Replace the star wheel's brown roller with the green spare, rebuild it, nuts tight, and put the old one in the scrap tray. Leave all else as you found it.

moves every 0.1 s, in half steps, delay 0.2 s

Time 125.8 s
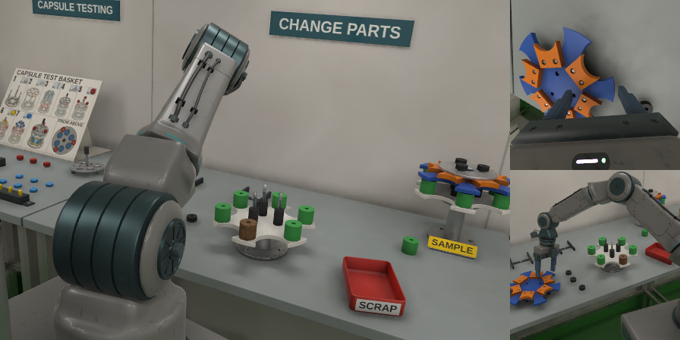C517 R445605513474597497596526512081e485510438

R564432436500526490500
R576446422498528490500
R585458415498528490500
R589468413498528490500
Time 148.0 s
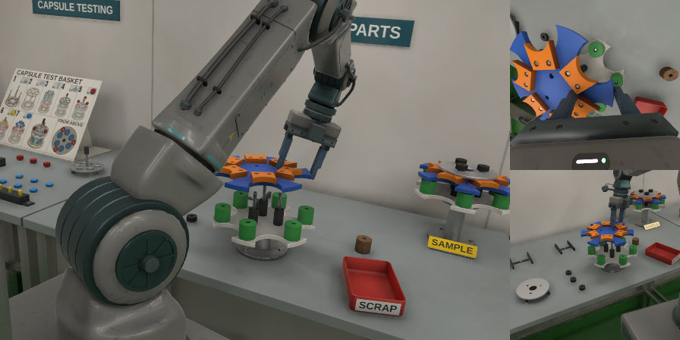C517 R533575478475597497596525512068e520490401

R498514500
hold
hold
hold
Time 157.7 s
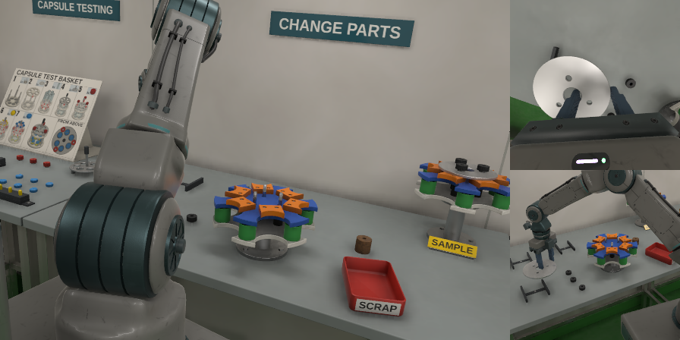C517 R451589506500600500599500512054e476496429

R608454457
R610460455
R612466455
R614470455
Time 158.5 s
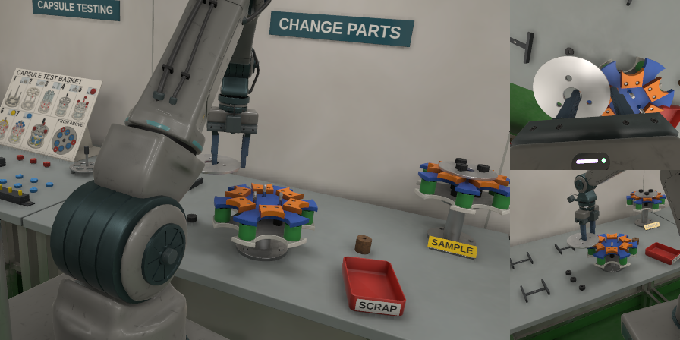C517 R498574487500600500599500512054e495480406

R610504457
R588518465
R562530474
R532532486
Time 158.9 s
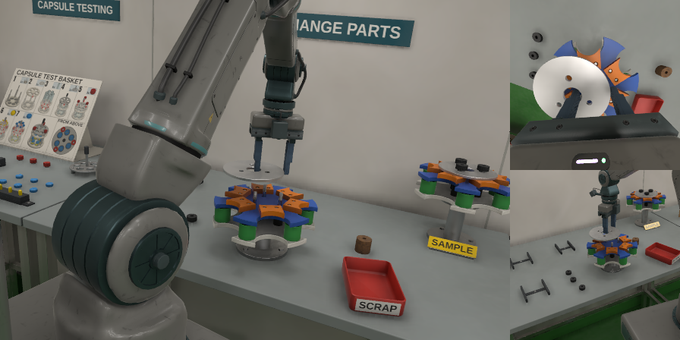C517 R521575477499600500599501512054e503479400

R510526496
R500516500
hold
hold
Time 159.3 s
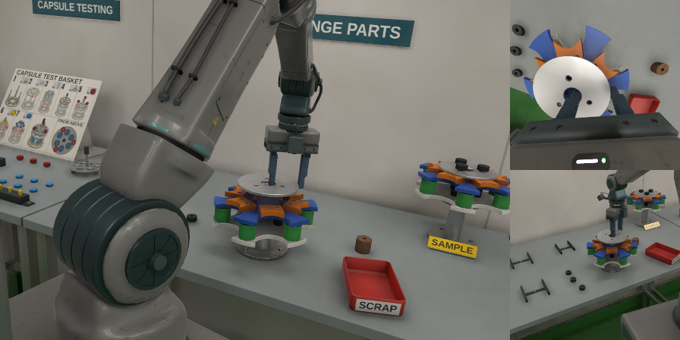C517 R525581476500600500599500512054e505481401

hold
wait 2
R500500500
R500502500502502500500
R500506498
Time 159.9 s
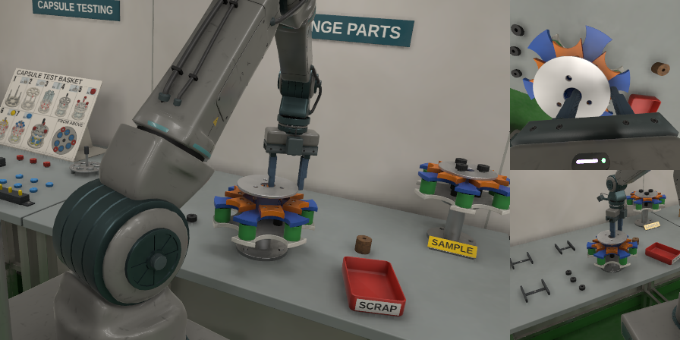C517 R525581476500600500599500512054e505481401

R500508498
R500508500500500502500
R500508500
R500508500
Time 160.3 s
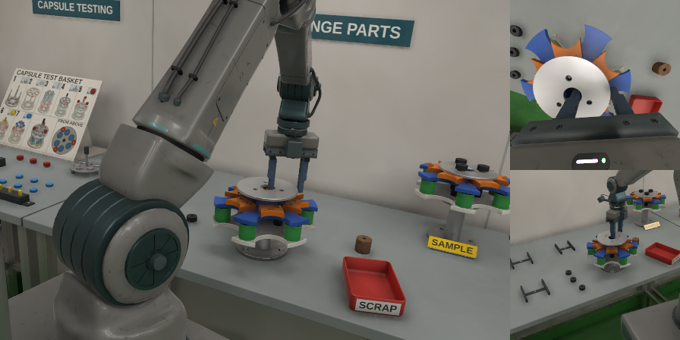C517 R525583476500600500599500511054e506481402

R500508500
R498508500
R498510500
R500510500
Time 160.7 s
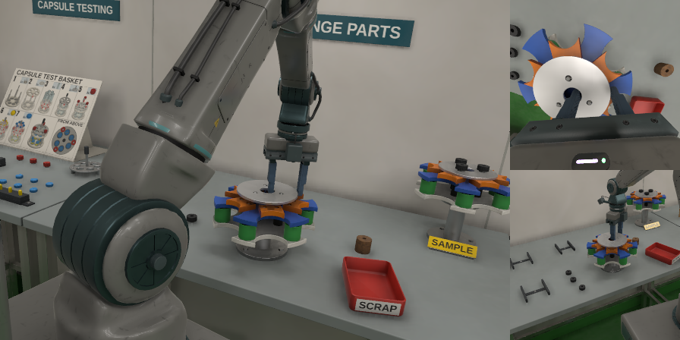C517 R525585476499600500599501511054e506482402

R500508500
R500508498
R500508498
hold
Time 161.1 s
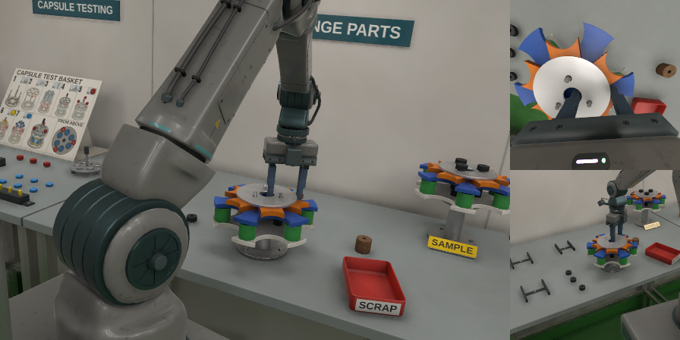C517 R525587476500600500599500511054e507482403

R500498500
hold
hold
hold
hold
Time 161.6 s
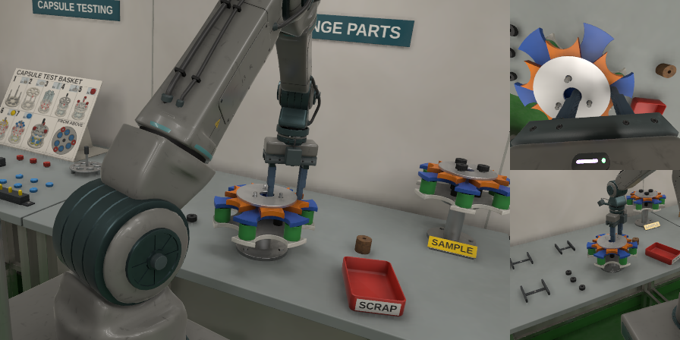C517 R525587476499600500599501511054e507482403

hold
R500500498500500500515
hold
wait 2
R500490500
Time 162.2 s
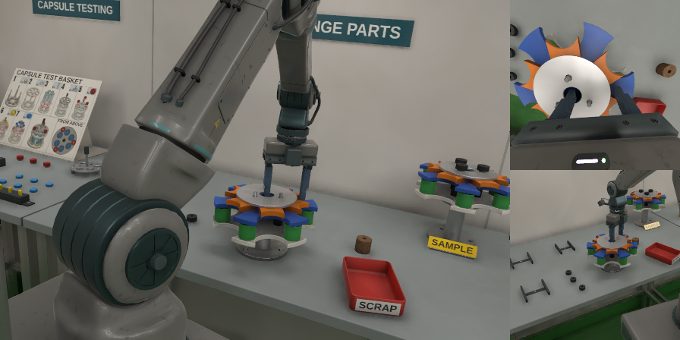C517 R525587476500600500599500511069e507482403

R500470500
R488446500500500500472
R468428498
R436428498
R404444495500502500500
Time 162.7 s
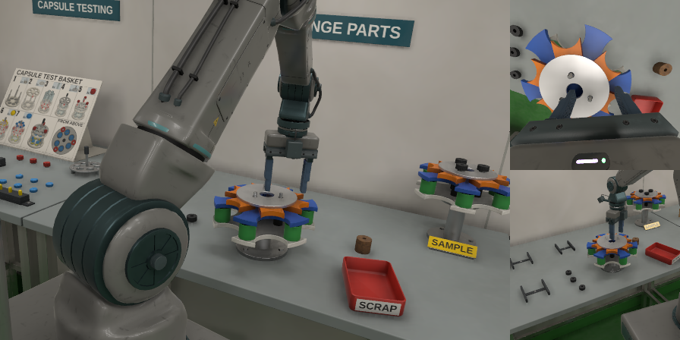C517 R523579476499600500599501511049e503478399

R382468495
R372492495498502500500
R374514495
R376532495
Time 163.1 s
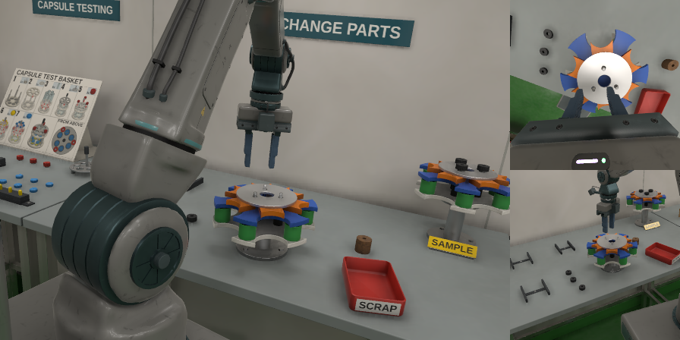C517 R502569475500600501600500510041e492473396

R384550493
R392570493500502500500
R408586495
R424600496
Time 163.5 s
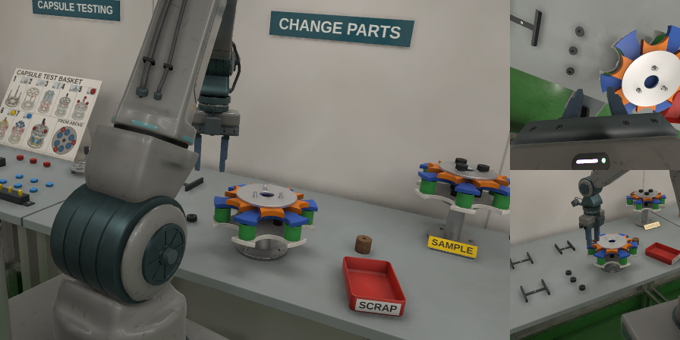C517 R477577474500600500600500509041e484473400

R444608496
R462608498500502502500
R480590500
R492562498
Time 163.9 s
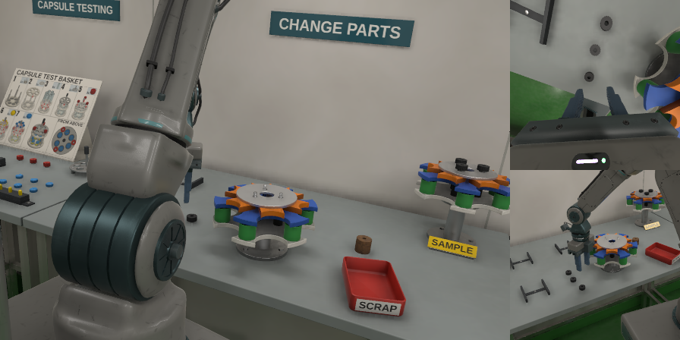C517 R462599473500600500600500508041e481481414

R498532498
hold
R502502500
R502500500
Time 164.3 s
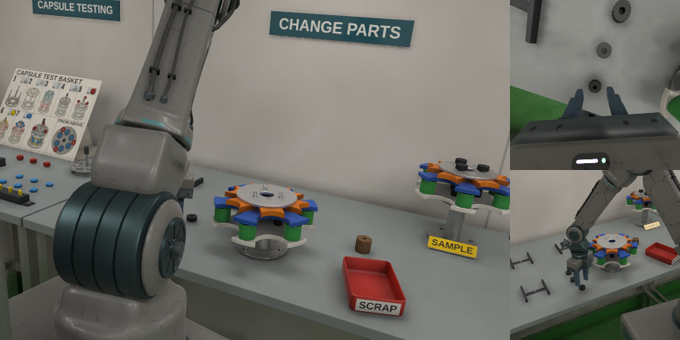C517 R460610473500600500600500508041e480485419

hold
R500506500
R500520500e504512512
R500532500e504518520
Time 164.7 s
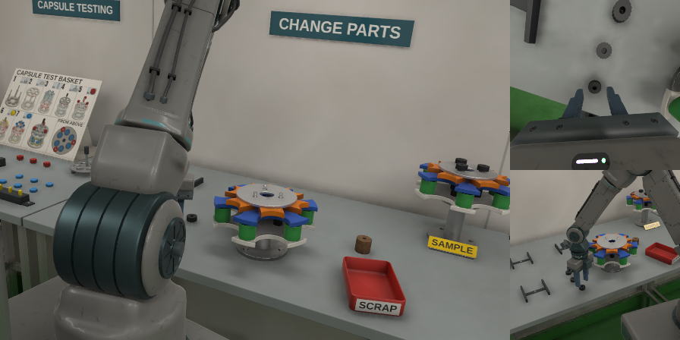C517 R460610473500600500600500508041e480486419

R500534500e500520520
R500526500e498514516
Re498508508
R500502500
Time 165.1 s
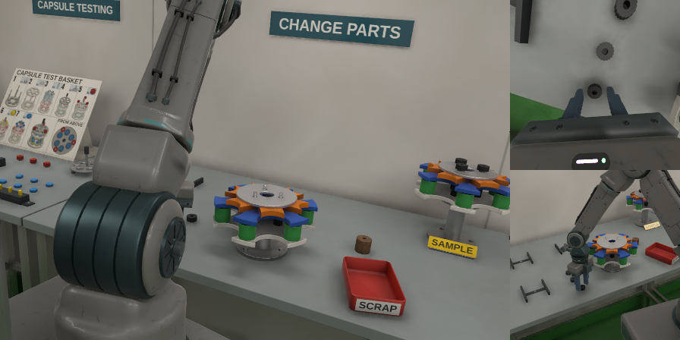C517 R460616473500600500600500508041e480488422

hold
R500500500500500500460
R500500500500500500460
R500500500500500500473
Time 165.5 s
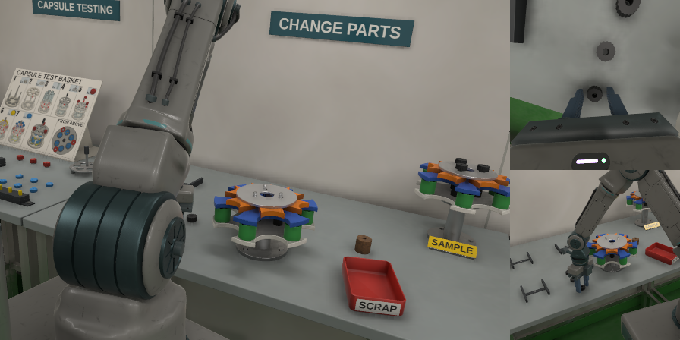C517 R460618473500600500600500508041e480489423

hold
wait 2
R500482500
R502460500500494500500
R508426500500462500500
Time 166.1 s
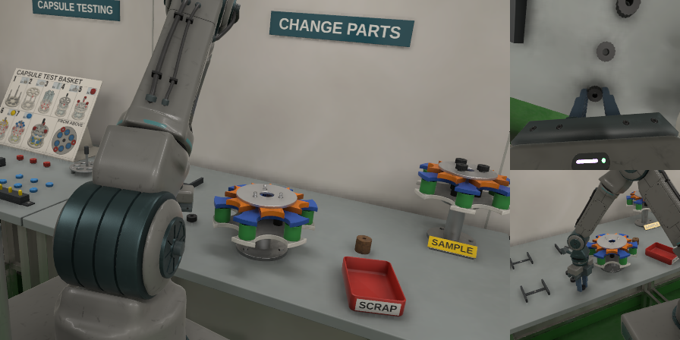C517 R460617473500600500600500508025e480489422

R518402504502428500500
R540386508502402500500
R560384510500390498500
R582394517500386498500
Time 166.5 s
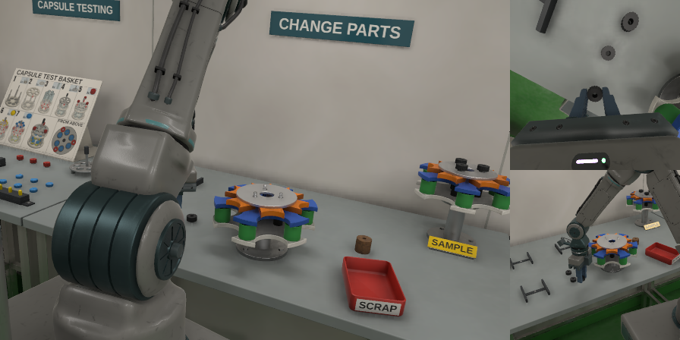C517 R463601474500600501591500542025e487481411

R598408521500386500500
R612424523500388500500
R622438523502386500500
R630460525502386498500
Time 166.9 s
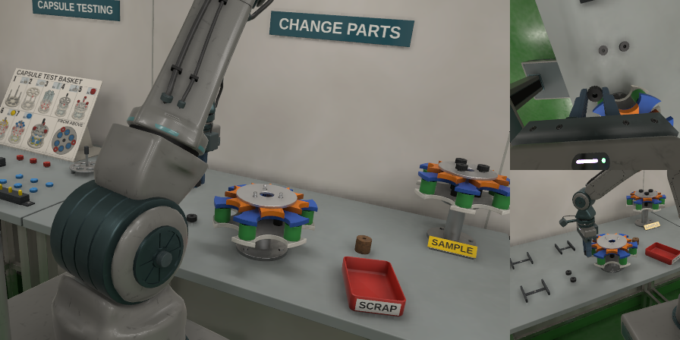C517 R481579477500600500530500595025e501479401

R630482525502390498500
R606514521500404498500e580552503
R572536514500422498500
R536538508502454500500
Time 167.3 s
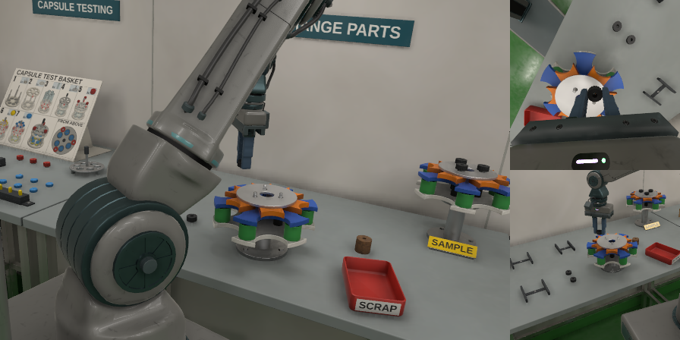C517 R507572482500600500452500588025e518487399

R510524504
R500512500
R498504500500500500500
hold
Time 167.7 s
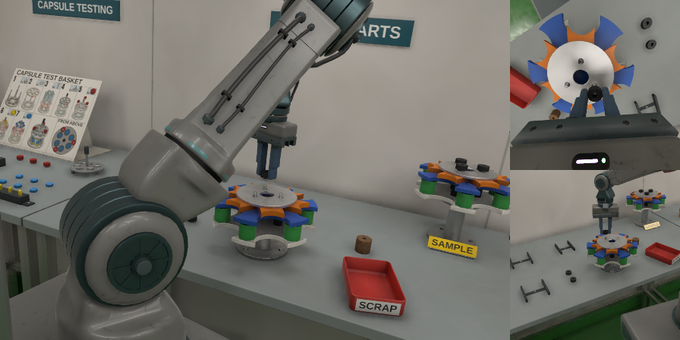C517 R514579483500600500430500571025e523491400

hold
R500500498
R502504500
R504506500
R502510500
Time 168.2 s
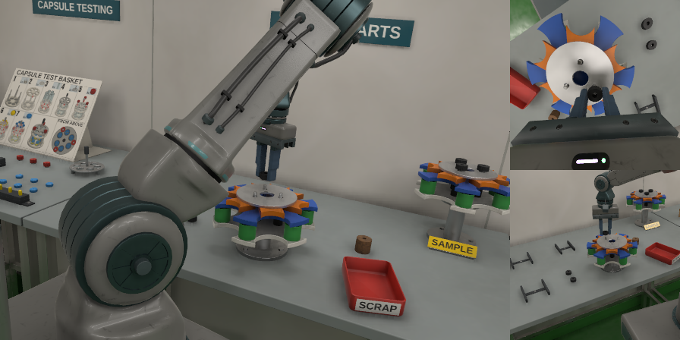C517 R514579483500600500430500571025e523491400

R500510500
R500512500
R500512498
R500512498
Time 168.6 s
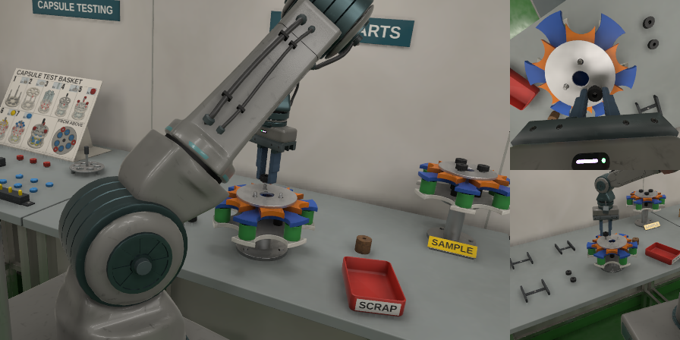C517 R514581483500600500430500571025e524492401

R500510500
R500510500
R500508500
hold
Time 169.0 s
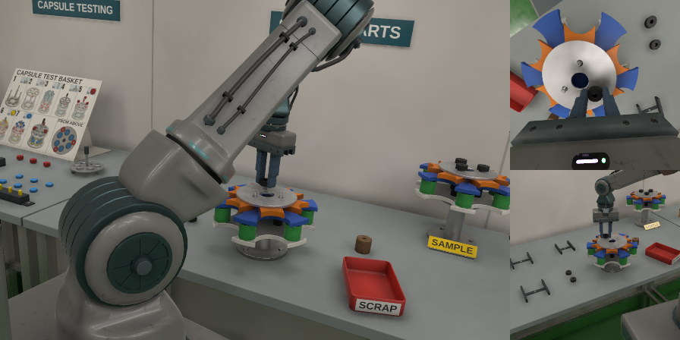C517 R514583483500600500430500571025e524493401

R500500500
hold
hold
hold
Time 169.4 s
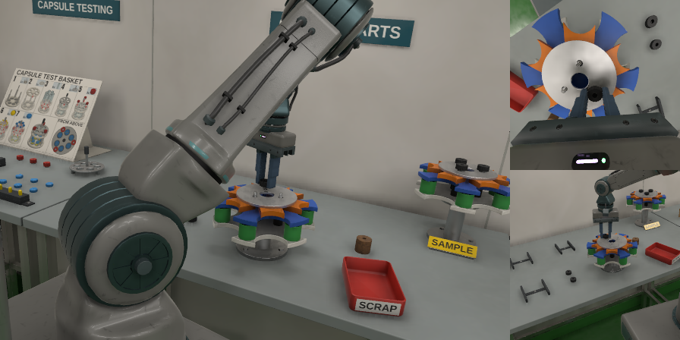C517 R514583483500600500430500571025e524493401

R502500500
hold
R502500500500510500500
R502502500500554500500
R502502500500598500500
R500502500498620502500
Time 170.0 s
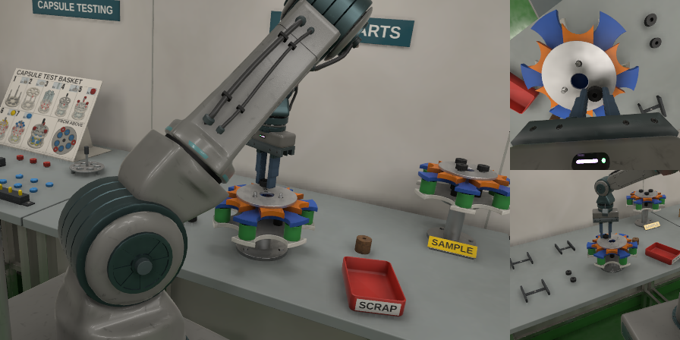C517 R514583483500600500442500581025e522492402

R500502500498622502500
R500504500500622502500
R500504500500622500500
R500504500498622500500e468488510
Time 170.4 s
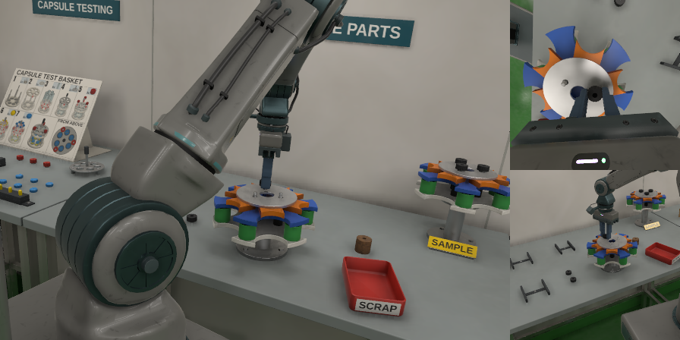C517 R514583483500600500526500597025e514487403

R500506500498624502500
R502506500498624502500
R502506502498622502500
R502506502498622502500
